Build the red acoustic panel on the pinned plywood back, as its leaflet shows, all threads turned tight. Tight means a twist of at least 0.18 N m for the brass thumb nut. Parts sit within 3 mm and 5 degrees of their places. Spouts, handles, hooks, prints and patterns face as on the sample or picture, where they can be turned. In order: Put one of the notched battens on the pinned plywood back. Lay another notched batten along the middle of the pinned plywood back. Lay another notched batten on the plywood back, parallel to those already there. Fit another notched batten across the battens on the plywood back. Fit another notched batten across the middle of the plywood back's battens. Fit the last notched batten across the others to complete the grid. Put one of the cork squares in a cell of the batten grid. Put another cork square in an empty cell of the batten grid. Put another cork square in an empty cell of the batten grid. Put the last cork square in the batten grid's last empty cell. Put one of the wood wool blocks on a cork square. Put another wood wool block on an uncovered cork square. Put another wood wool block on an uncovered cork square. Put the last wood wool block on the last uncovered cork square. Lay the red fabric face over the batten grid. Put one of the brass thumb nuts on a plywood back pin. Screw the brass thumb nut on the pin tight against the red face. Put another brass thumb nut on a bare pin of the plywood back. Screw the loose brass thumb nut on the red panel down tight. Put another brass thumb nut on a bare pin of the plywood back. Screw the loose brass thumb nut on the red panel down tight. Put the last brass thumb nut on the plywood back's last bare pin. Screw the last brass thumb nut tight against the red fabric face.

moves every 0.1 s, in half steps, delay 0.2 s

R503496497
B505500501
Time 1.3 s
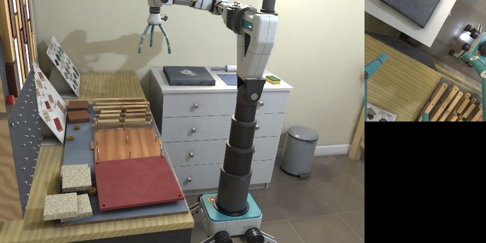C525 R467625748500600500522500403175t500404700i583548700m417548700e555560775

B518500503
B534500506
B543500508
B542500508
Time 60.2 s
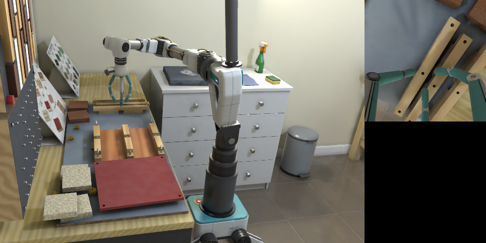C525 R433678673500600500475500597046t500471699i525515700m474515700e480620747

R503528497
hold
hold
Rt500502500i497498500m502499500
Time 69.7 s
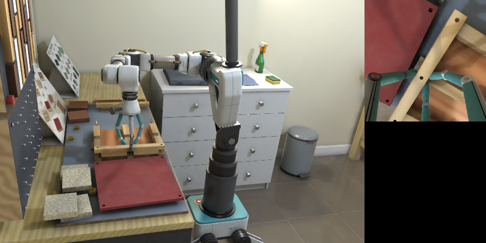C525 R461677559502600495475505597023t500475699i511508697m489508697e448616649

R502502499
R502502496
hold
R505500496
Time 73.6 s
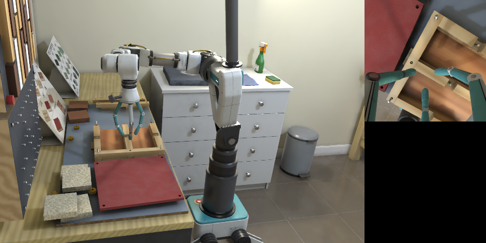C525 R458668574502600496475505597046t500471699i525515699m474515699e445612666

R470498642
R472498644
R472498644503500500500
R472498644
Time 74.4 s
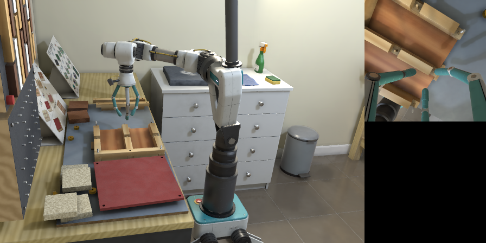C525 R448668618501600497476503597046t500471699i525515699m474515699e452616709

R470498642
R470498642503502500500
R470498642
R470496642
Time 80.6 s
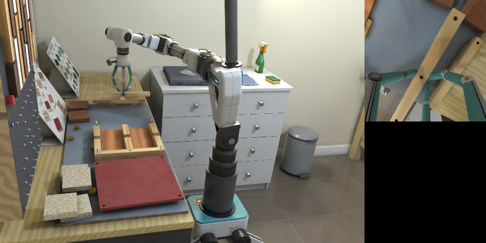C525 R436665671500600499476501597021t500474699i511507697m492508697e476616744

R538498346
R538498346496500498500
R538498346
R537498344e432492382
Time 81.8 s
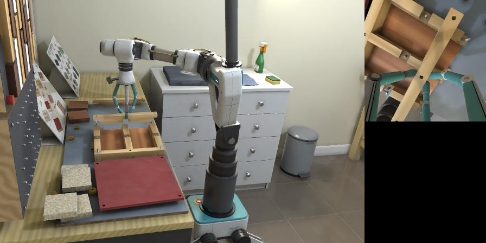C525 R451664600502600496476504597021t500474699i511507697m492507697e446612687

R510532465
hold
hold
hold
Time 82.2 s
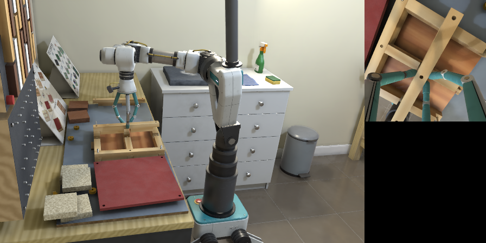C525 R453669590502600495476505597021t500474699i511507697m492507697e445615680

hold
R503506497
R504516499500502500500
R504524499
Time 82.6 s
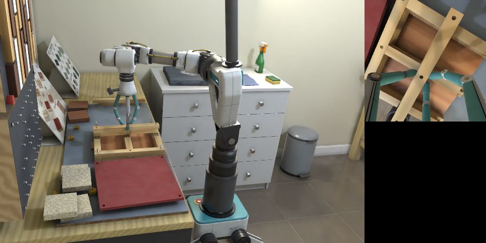C525 R453670590502600495476506597021t500474699i511507697m492507697e445615680

R504526502500504500500
R504526502500504503500
R504524502500504503500
R503518500
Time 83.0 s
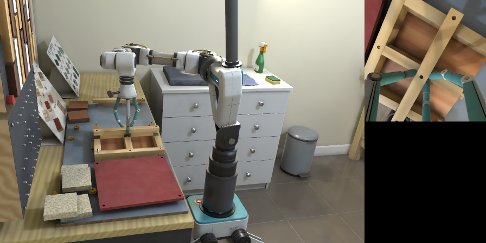C525 R453674590502600495478506597021t500474699i511507697m492507697e445617681

R502508499500502500500
R503502497
hold
hold
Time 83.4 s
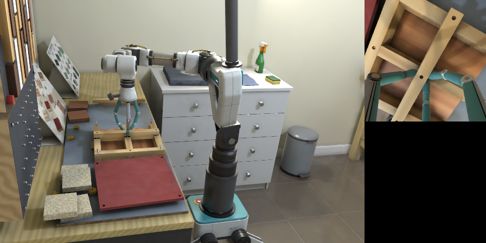C525 R453677590501600495479506598021t500474699i511507697m492507697e445618681

hold
R503500500
R503502500
R502504499
R502504499
hold
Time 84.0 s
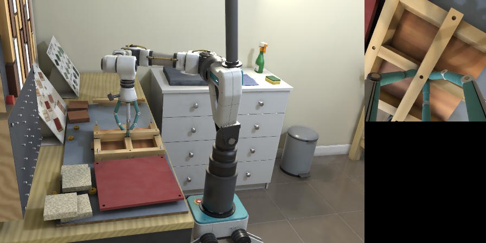C525 R454677590501600494479506598021t500474699i511507697m492507697e445619681

R503502500
R502500499
R502500499
hold
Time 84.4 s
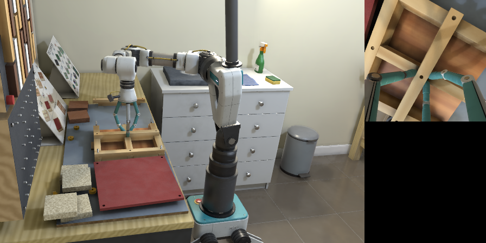C525 R453678590501600494479506598021t500474699i511507697m492507697e445619681

R503500497
hold
R504502499
hold
R503502497t500519494i501491499m499488498
R503502497
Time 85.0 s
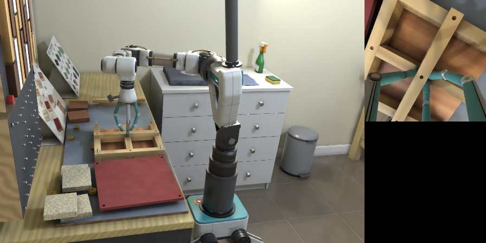C525 R453678590501600494479506598021t500474699i511507697m492508697e445619681

hold
hold
hold
R502498499t500509498i501495500m500494500
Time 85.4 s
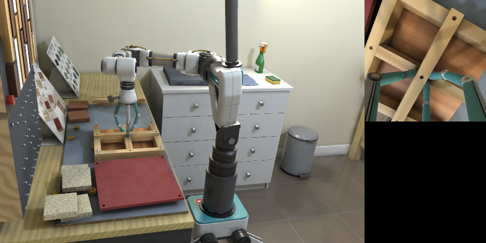C525 R454679590501600494479506598021t500474699i511507697m492508697e445619681

Rt500500501i499500500m500500501
Rt500499500i501500500m499500500
Rt500499500i502500500m498501500
Rt500499499i503501500m497501500
Rt500498499i503501500m496501500
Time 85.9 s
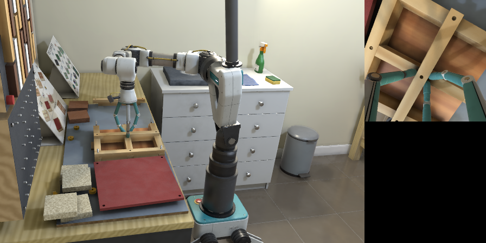C525 R453679590501600494479506598024t500472700i512509697m492509697e445619681

Rt500497500i509504501m488505501
Rt500499501i509504502m484506502
Rt500501501i509504502m486505502
Rt500502500i506503501m495501501
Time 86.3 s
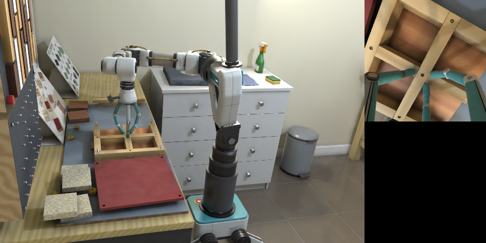C525 R453679590501600494479506598039t500469699i519511698m480513698e445619681

Ri502501500
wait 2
R503476500
R502454506t500499500i501501500m499500500
R494436534e504464533
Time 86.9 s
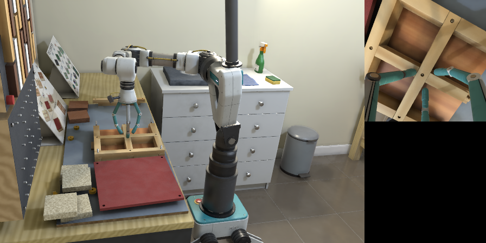C525 R453679590501600494479506598044t500471699i525514699m475515699e445619681

R486434567501500502500
R474450603
R469470628503500500500
R466488640
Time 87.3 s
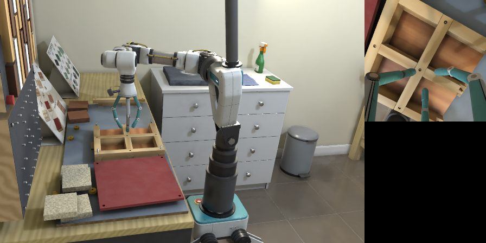C525 R452670596501600495479505598046t500471699i525515699m474514699e446614689

R466496646
R464498647503500500500
R464498647
R464498647506500501500
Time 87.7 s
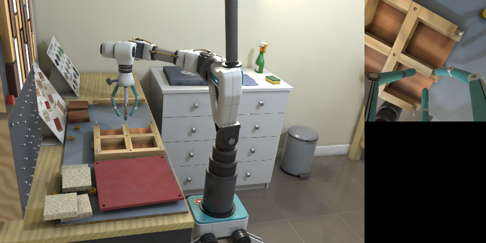C525 R446668617501600495479505598046t500471699i525515699m474515699e452615710

R465498649e572502620
R465498649
R464496647
R464496647503500500500
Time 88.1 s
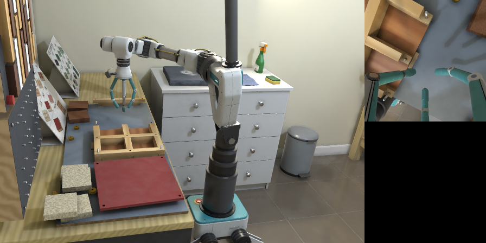C525 R441668640501600497479503598046t500471699i525515699m474515699e463616728

R464498647
R465498649504500502500
R465498649
R464496647504500502500
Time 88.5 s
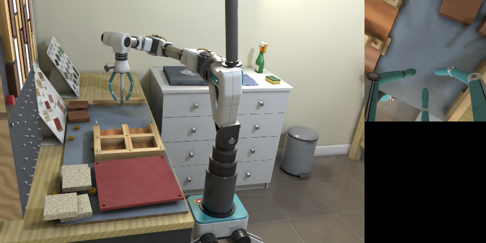C525 R435668663501600497479503598046t500471699i525515699m474515699e476617743

R466500643
R470512627
R476528606503500500500
R484544571
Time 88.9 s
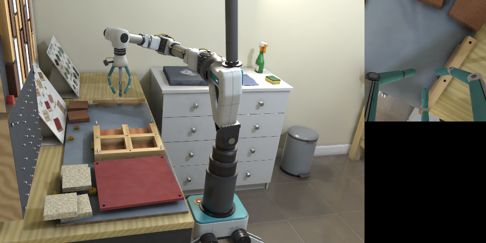C525 R429668686500600499479501598046t500471699i526515699m474515699e488618752

R492550540
R498540517
hold
hold
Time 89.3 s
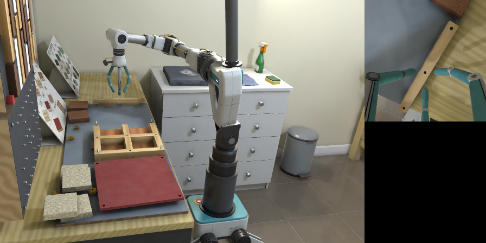C525 R426675698500600499479501598046t500471699i526515699m474515699e492619756

hold
hold
hold
R503508497501498502500
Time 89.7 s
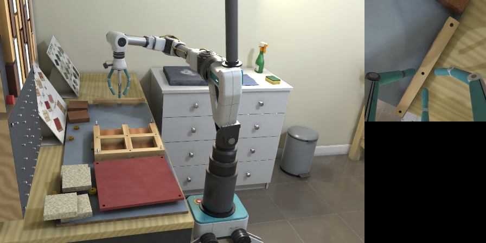C525 R426677698500600500479500598046t500471699i526515699m474515699e493619756

R503518497
R503526497
R502528499
R502528499
R503526500
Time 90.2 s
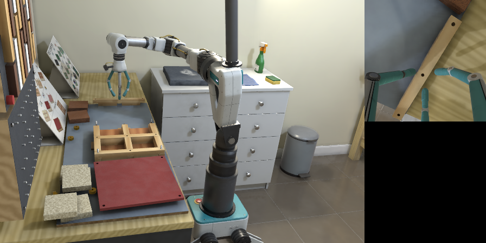C525 R426681698500600500478500598046t500471699i526515699m474515699e493620756

hold
R503508497
R503502497
Rt500503500i498499500m502499500
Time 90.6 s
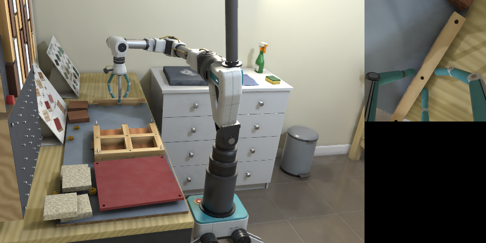C525 R426684699500600500478500598046t500471699i526515699m474515699e494621756

Rt500505500i496498500m504498500
Rt500505500m504498500
Rt500505500i497498500m504498500
Rt500505500i497498500m504498500
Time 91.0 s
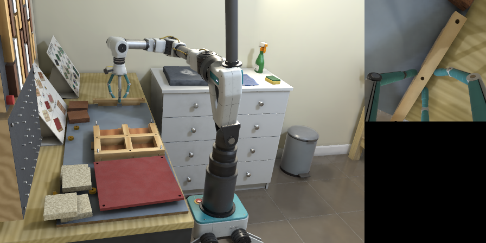C525 R426684698500600500478500598038t500475699i522513699m478513699e494621756

Rt500499500i497498500m500499500
Rt500499500i496497500m499500500
hold
Ri496497500
Rt500504499i497497499m504497499
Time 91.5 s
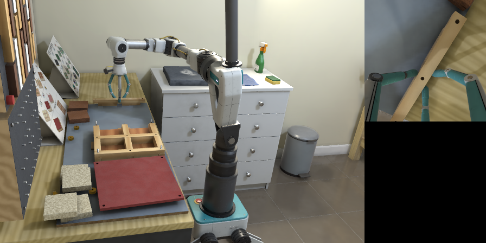C525 R426684698500600500478500598035t500475700i518512700m479513700e494621756

Rt500510497i491494497m511493497
Rt500515495i486491494m517490494
Rt500516495i486490494
Rt500517496i491488496m507490497
Rt500515496i496487497m502489498
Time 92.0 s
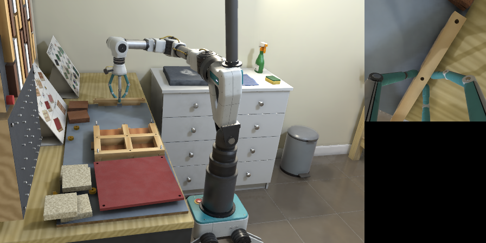C525 R426684698500600500478500598023t500477699i510511697m489511697e494621756

Ri492490497m508490497
Rm508491497
hold
hold
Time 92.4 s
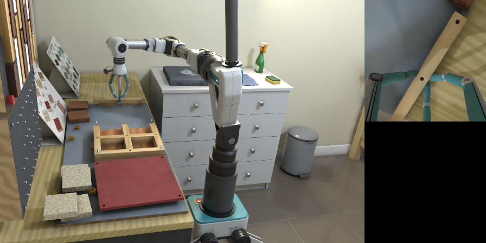C525 R426684698500600500478500598021t500477699i508510697m491510697e494621756

R502474499i495490497m505491497e500492500
R503450497e495486497
R503414495e489480493
R507390484i496489497e478478487
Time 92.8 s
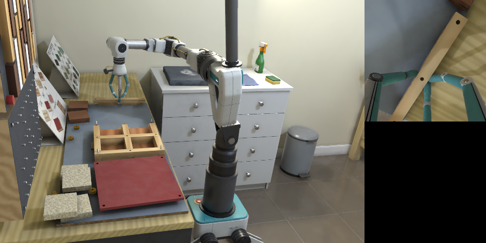C525 R426683698500600500478500598020t500477699i506510697m492510697e494620756

R514396452499500498500
R523416415
R532448382499498498500i496488497m504490497
R536472366497498500500
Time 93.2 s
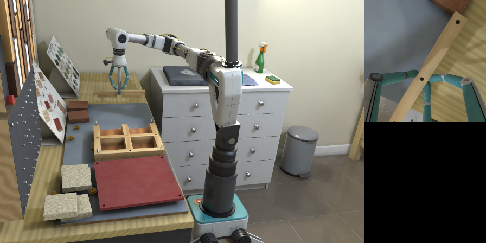C525 R427669695500600500478500598020t500477699i506510697m492510697e489617753

R540488357496498498500
R540494354496498498500
R540496352496498498500e428496433
R540496352494498499500e430496428
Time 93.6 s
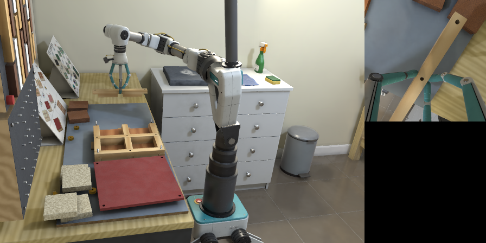C525 R432664675500600499477501597019t500476699i506510697m492510697e478616745

R540498352i497487497m503489498e429490418
R542498353494498499500
R540498352
R540498354494498499500
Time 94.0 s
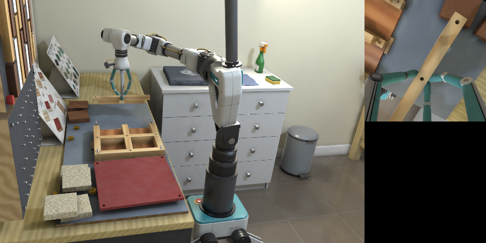C525 R437664652501600497476503597019t500476699i507510697m492510697e466615732

R539504363
R534512378
R527526407497500500500
R518534438497500500500
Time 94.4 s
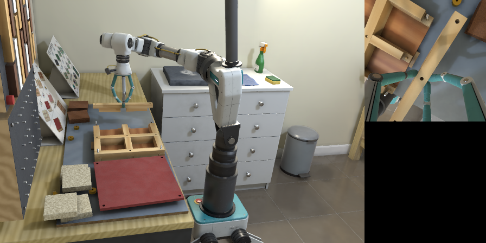C525 R443665630501600495476505597019t500476699i507509697m492509697e456614716

R511530470
R507518486
hold
Ri498487497m502489497
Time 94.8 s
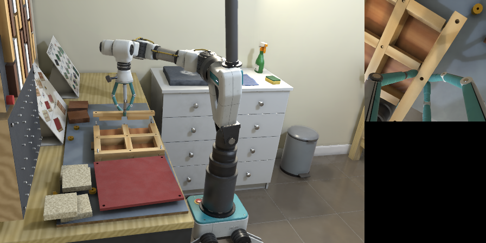C525 R445670620501600494476506597019t500476699i507509697m492509697e453617711

hold
hold
R500508500502500499500i493491497m506492497
R499516498
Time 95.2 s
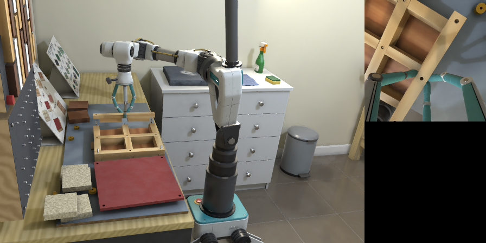C525 R445670620501600493475507597019t500475699i507509697m492509696e453617711

R499516498502498499500
hold
hold
hold
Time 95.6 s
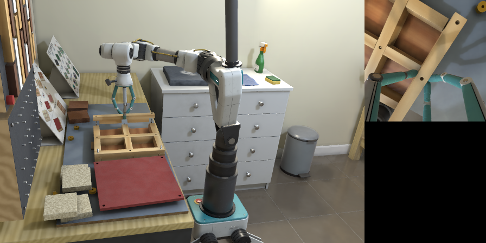C525 R445673620502600494475506597019t500476699i506510697m493510696e453618710

Ri496490497m505491497
hold
R504498499
R504500499501500502500
R504504499501498504500
R503504497
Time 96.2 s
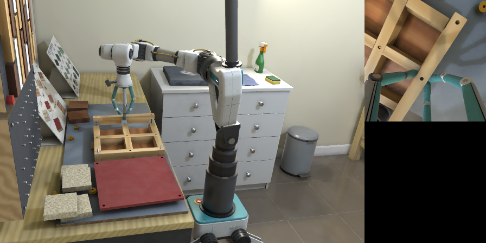C525 R445673620502600494475506597019t500476699i506510697m493509696e453618710

R503504497i496489497
R502504499
hold
R502502499
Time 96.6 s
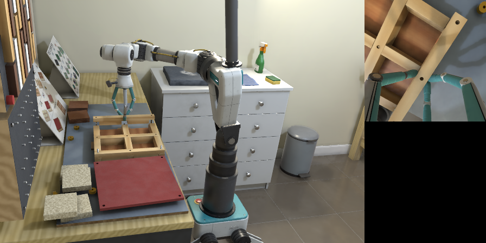C525 R445674620500600494474505596019t500476699i506510697m493509696e453618710

hold
R503500497
R503500497
hold
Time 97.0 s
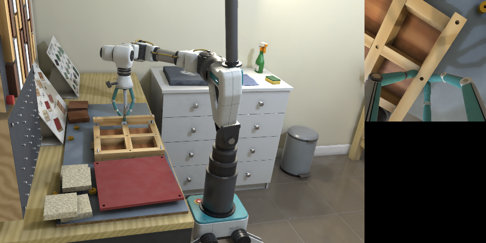C525 R445675620500600494474505596019t500476699i506510697m493509696e453619710

R504500499
R504504499i496488496m504490497
R503506500
R502504499
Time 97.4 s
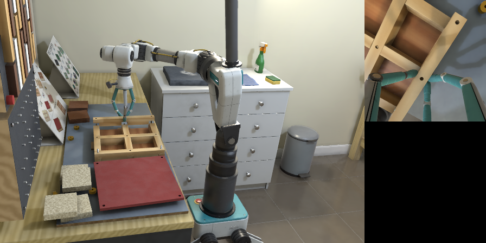C525 R445675620500600494474505596019t500476699i506510697m493509696e453619710

hold
hold
hold
R502502499
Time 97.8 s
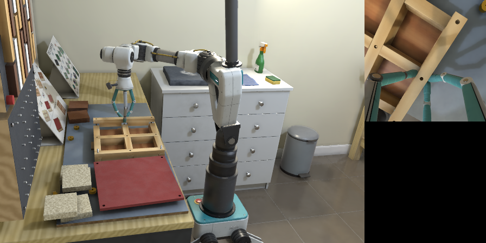C525 R445676620500600494474505596019t500476699i506509696m493509696e453619711

R502506499500500497500i497488497
R502508499
R502508499
R502506499
R503504500
